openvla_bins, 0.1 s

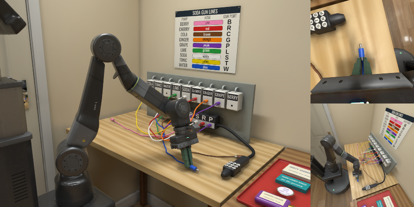R 133 241 1024, 18 98 -1, -79 14 -59, 8. Base. Camera 501, 1 -97 -24

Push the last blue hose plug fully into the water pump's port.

126 117 131 128 121 126 0 128 128 128
